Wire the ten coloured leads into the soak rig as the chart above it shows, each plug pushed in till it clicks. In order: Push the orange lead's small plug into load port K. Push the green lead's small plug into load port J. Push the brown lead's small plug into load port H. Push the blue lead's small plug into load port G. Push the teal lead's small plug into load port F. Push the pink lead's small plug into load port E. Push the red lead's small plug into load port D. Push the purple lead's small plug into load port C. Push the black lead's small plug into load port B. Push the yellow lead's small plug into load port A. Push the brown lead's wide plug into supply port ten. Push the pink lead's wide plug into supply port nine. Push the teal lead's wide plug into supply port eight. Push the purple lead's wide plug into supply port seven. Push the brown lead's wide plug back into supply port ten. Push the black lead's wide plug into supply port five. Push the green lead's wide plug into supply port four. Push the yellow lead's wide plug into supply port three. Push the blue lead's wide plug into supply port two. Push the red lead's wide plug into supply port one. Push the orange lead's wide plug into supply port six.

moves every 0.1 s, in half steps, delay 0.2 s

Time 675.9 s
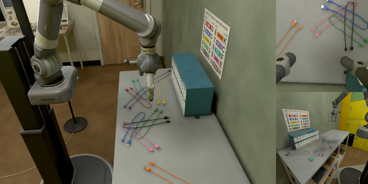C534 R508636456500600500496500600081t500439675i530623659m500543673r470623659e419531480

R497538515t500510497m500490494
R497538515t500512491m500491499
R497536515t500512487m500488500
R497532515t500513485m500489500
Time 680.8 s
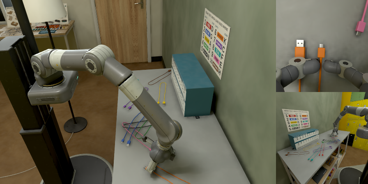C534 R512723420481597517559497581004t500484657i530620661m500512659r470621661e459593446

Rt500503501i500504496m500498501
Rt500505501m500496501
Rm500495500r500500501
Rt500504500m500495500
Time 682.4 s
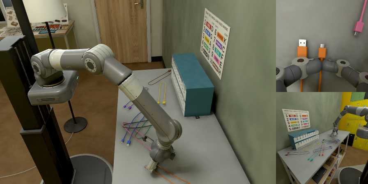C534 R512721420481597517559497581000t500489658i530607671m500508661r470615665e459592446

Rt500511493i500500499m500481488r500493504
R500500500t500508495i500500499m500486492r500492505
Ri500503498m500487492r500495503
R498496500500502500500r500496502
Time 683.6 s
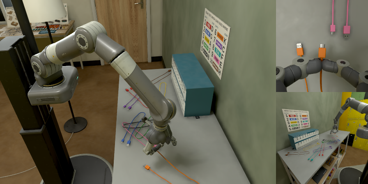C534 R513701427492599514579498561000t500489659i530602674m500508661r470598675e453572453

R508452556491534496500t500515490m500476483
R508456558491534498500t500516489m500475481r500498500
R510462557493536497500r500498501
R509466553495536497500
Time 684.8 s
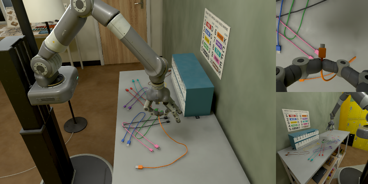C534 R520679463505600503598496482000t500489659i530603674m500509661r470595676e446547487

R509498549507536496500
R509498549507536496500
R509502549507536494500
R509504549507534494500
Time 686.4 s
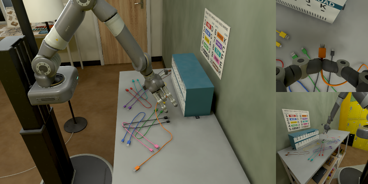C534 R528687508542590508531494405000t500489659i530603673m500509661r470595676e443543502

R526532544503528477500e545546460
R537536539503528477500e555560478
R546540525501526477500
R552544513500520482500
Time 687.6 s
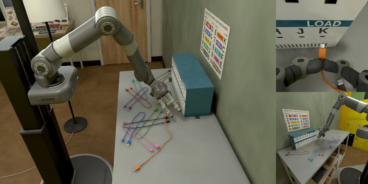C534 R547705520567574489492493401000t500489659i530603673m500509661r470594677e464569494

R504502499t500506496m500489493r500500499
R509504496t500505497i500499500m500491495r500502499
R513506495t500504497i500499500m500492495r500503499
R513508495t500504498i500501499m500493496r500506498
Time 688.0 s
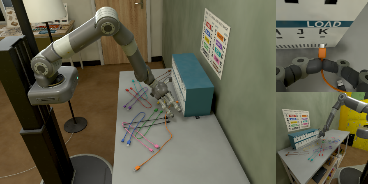C534 R547706520567574490492493401000t500489659i530606672m500509662r470592677e464569494

R511508496t500503498i500500499m500494497r500508496
R511508494i500501499m500495497r500510495
R509506494i500502498r500510495
R507502496i500504498r500508496
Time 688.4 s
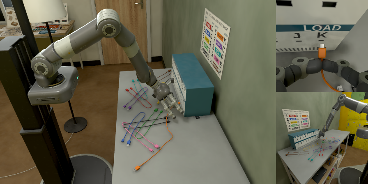C534 R550707519567574490493493401000t500489659i530605671m500508662r470599674e465571494

R506500499i500504498r500505497
Ri500503498
hold
Rr500501499
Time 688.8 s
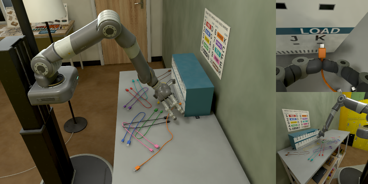C534 R552708518567574490492493401000t500489659i530609669m500509662r470609669e466572494

hold
hold
Ri500501500
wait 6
R500502500
hold
R500500500
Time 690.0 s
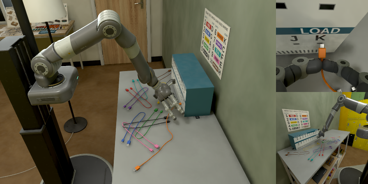C534 R552708518567574490492493401000t500489659i530611668m500509662r470610668e466572494

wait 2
R500502500
R502504502
R505506503
R505508505
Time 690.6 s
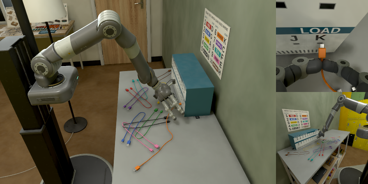C534 R552708518567574490492493401000t500489659i530611668m500509662r470610668e466573494

R505508505
R505506503
R504504501
R504498499
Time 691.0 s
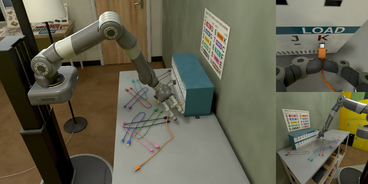C534 R553710519567574490493493401000t500489659i530611668m500509662r470610668e467574494

R504496499
R504496499
R503496497500498492500
R501494496501496477500
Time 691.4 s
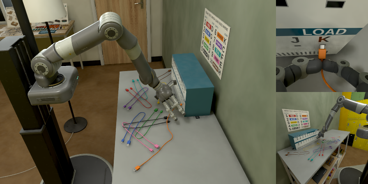C534 R554710519567574490492493401000t500489659i530611668m500509662r470610668e467575495

R501494496501494469500
R502492498501492467500
R504490499501492467500e512542459
R506490499503492467500
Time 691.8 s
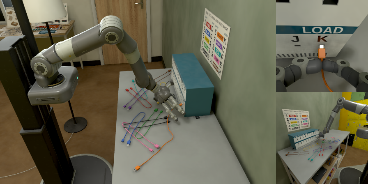C534 R554710518576564492494494400000t500488659i530611668m500509661r470610668e469579489

R507488496503492467500
R510486498501492467500
R506492501501494475500
hold
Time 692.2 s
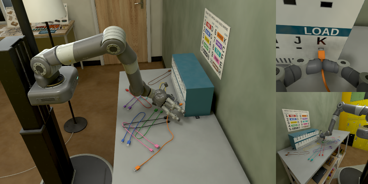C534 R554707518590544497499496400000t500489658i530611668m500509661r470610668e471588481

hold
R504498501
hold
hold
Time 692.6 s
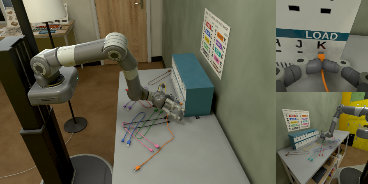C534 R554706518594535500501496400000t500489658i530611668m500509661r470610668e472593479

R508500500
R510500500
R512498499
R516500499
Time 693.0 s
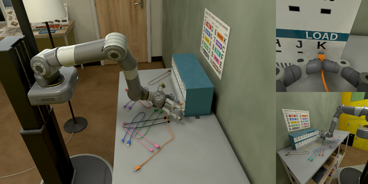C534 R554706518594534500501496400000t500489658i530611668m500509661r470610668e472593479

R516500501
R518500500
R520498500
R518500498
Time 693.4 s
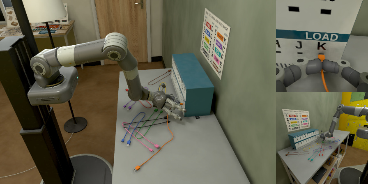C534 R555706518594534500501496400000t500489658i530611668m500509660r470610668e472593479

R514500499
hold
hold
R510500498
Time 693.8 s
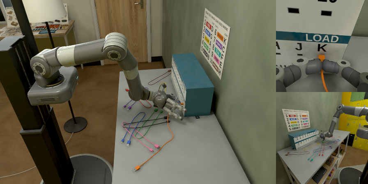C534 R556706518594534500501496400000t500488658i530611668m500509660r470610668e472593479

R506500499i500500499
R502500500t500501500i500504497m500498499r500504497
R498500498t500496500i500510492m500503500r500510493
R496500499t500493500i500513490m500508500r500513490
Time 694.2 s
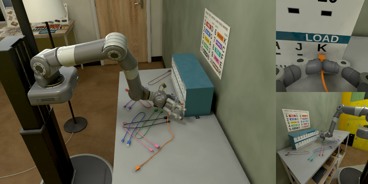C534 R556706518594534500501496400000t500488658i530610668m500509660r470610668e472593479

R490500500500500502500t500493500i500510492m500508500r500511492
R477498499500500510500
R465498497500500520500
R459496499500502529500i500501499
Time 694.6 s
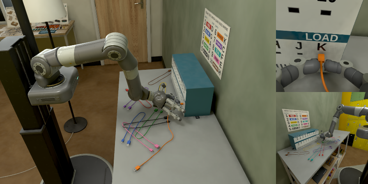C534 R555706518594535500501496400008t500483658i530622659m500515660r470623659e472593479

R461494498499502535500r500501499
R467488499498500539500
R471482498498500539500
R475462499498500539500r500502498
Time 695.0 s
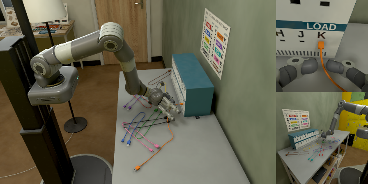C534 R546705518585552499501497400012t500481658i530624657m500517660r470623658e468580480

R475444499498498539500
R475434499499490535500
R475438497498480529500
R478466492499472525500
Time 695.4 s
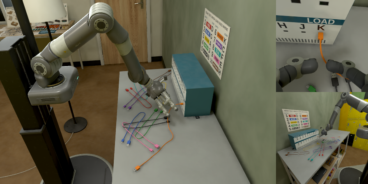C534 R540698517567574499503496400013t500481658i530624657m500517660r470623659e457560488

R480498492498468519500
R481516490497466515500
R481518490497466515500
R481516490497466513500
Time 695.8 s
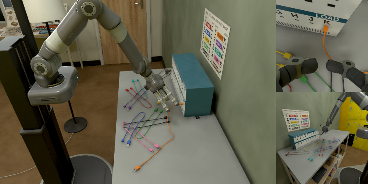C534 R534691516552585509522496403013t500481658i530625657m500517660r470623659e448549491

R482516492495466513500
R484516491495466513500
R482516494494466511500
R482518492494466511500
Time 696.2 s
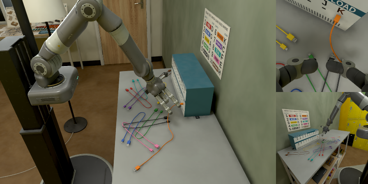C534 R530695515540590518548497412013t500481658i530625657m500517660r470623659e449550489

R481522490492466512500
R482532492492466510500
R482542494491468508500
R487554495493474506500
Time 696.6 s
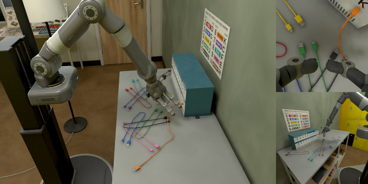C534 R526699513526594522569498428013t500481658i530625657m500517660r470623659e452553488

R489562498493480506500
R496556499495488503500
R498542500498494502500
R500522498
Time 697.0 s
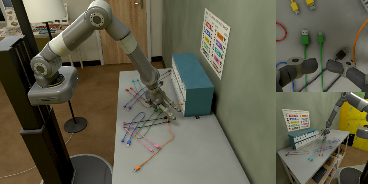C534 R522711512517596521583498444013t500481658i530625657m500517660r470623659e458561488

hold
hold
hold
R506506511t500501500m500498499r500502498
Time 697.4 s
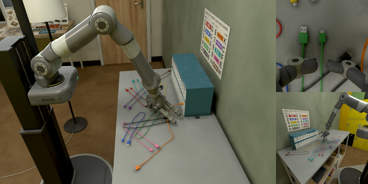C534 R522717511515597521585499447013t500481658i530625657m500517660r470623659e461565488

R514514519500498500500t500504498i500496504m500493497r500499500
R517516523t500501499i500500501m500497499r500502498
R516514519500498498500t500505498i500495504m500493497r500501499
R511516512500498498500t500501500i500501499m500499500r500505496
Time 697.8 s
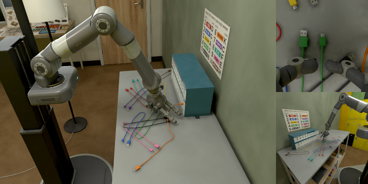C534 R523718514515597521585499447010t500482658i530624657m500515659r470621660e463567490

R506518507t500503499i500499500m500495498r500502498
R503516505500500500500t500499501i500503497m500504502r500505496
R501512504i500505496
Ri500505496
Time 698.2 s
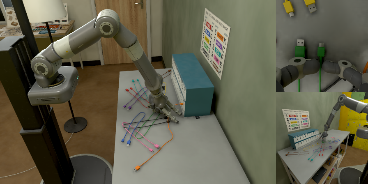C534 R526722517515597521586498448002t500484657i530619662m500510658r470622660e465571492

Rt500499501
Rt500499502i500505496
Rt500503501m500497500
Rt500504501m500496501
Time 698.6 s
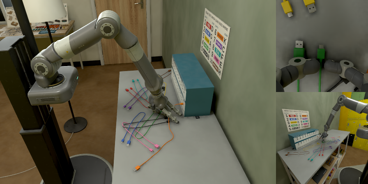C534 R526723517515597521586498448006t500484657i530622659m500514659r470625657e466572492

Rt500505501m500496501
Rt500504500m500495500
Rt500504500m500495500
R500498500t500504500m500494500
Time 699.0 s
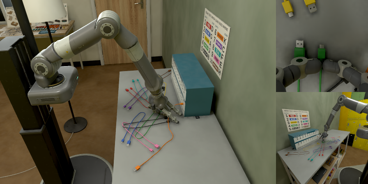C534 R526723517515597521586498448000t500488658i530623659m500511660r470625656e466572492

R500490500t500502499m500495498r500499501
R500482500t500508495i500499501m500486491r500495504
R500476500t500514490i500495504m500477483r500493506
R500484500t500516489i500491507m500474481r500493506
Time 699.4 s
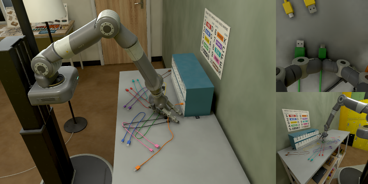C534 R526722517515597521586498448000t500489659i530623659m500509662r470625657e465571492

R500494500i500491507r500492506
Ri500492506r500492506
Ri500492505r500492506
Ri500492505r500492505
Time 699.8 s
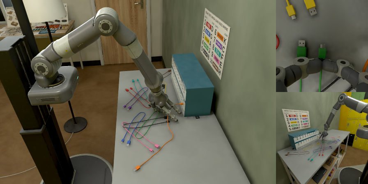C534 R526719517515597521586498448000t500489659i530614666m500509662r470615665e464569492

R500490500500502500500i500493504r500492505
R500468500502506500500i500492504r500493504
R500446502503510497500r500492504
R503432503505518495500i500494503
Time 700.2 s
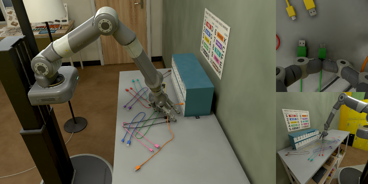C534 R526717517515596521585498447000t500489659i530605672m500509662r470606671e463568493

R506434507509524492500i500494503r500494503
R506448511510528490500r500495502
R506464511510532490500
R508476510508532490500
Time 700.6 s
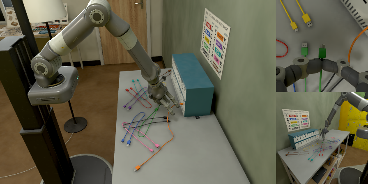C534 R527703519524594523576497435000t500489659i530597675m500509662r470598675e456558492

R507484513508532488500
R507488513507532486500
R506492511507532486500
R506498511505532487500
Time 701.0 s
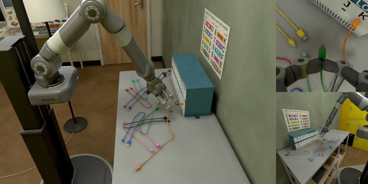C534 R529698521538590521556496417000t500489659i530595676m500509662r470595676e452553490

R507500513503532487500
R507498515503532485500
R509494514503532485500
R509492512503532485500
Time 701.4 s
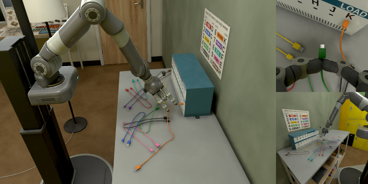C534 R531697524551585514534495406000t500489659i530595676m500509662r470595676e452553488

R516492515501532484500
R524500517499532484500
R538514514499528488500
R553530509498520490500
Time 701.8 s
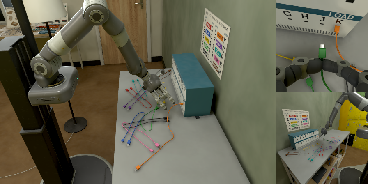C534 R534695526562578501509494401000t500489659i530595676m500509662r470595676e454555491

R557538506499512494500
R550536504499508496500
R537530502e526542507
R527524502500502498500e521534502
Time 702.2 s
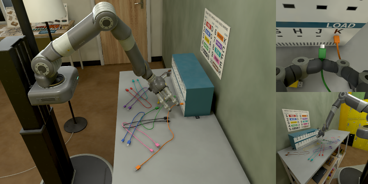C534 R546702528566574491494493400000t500489659i530595676m500509662r470595676e461565499

R518516500
R508506500
hold
hold
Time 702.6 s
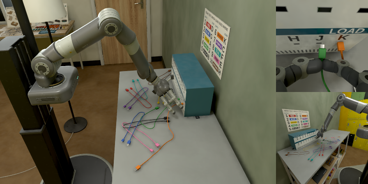C534 R551707528567574490492493401000t500489659i530595676m500509662r470595676e466572500

R500500500
R502504502t500514491i500499500m500478485r500499501
R503508503t500511493i500498500m500483489
R505510503t500508494i500499500m500486491
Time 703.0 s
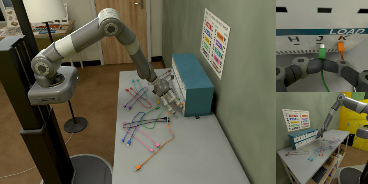C534 R551707528567574490492493401000t500489659i530595676m500509662r470595676e466572500

R507510503t500507496m500488493
R505510503t500506496i500501500m500490494
R503508503t500505497m500491495
R505508503i500501500m500492495r500501499
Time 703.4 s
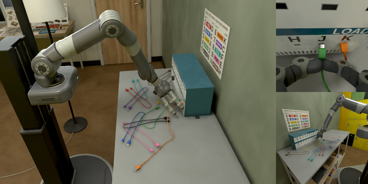C534 R552709529567574490493493401000t500489659i530593676m500509662r470594677e467574501

R505508503t500504497i500503499m500493495r500503498
R504506501i500505498m500493496r500505497
R504500499i500506497r500507497
R504498499t500504498i500507496m500494497r500507497
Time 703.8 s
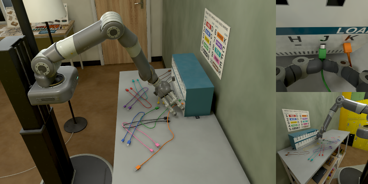C534 R553711530567574490492493401000t500489659i530596676m500509662r470596676e468576501

R504496499i500507496r500507497
R504496499499498494500i500506497r500505497
R503496497500496482500i500505497r500504497
R501494496502494471500r500503498
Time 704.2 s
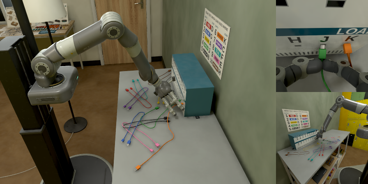C534 R553711530567573490492493401000t500489659i530604672m500509662r470604672e468576501

R501492496501492467500i500502498r500503498
R503492495501492467500i500502499
R505490497501492467500t500503498i500502499r500502499
R507486496503492467500
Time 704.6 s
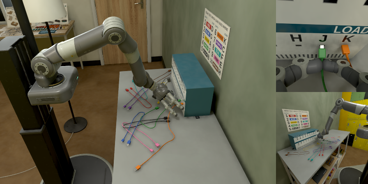C534 R553710529581558493496494400000t500489659i530608669m500509662r470608669e470581497

R509484496503492467500
R510486498502494471500
hold
hold
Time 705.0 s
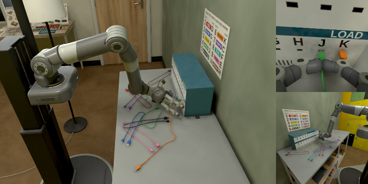C534 R554707529592538499500496400000t500489659i530610668m500509661r470610668e473589492

hold
hold
R508498500
R512498499
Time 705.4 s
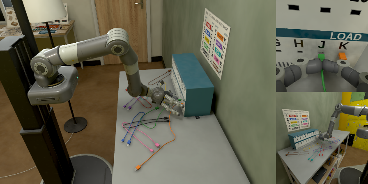C534 R554706529594535500501497400000t500488659i530610668m500509661r470610668e474592492

R514498499
R516498501
R518498500
R520498498
R520498498
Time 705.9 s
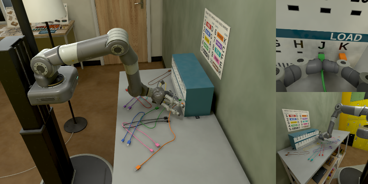C534 R554706529594535500501497400000t500488658i530610668m500509661r470610668e474592492

R522498499
R518500498
hold
hold
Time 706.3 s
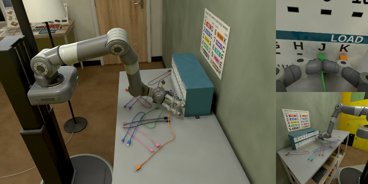C534 R555706529594535500501497400000t500488658i530610668m500509660r470610668e474592492

R512500497
R506500499i500501499r500501499
R502500500t500501500i500504497m500498499r500504497
R498500498t500497499i500511492m500504499r500510492
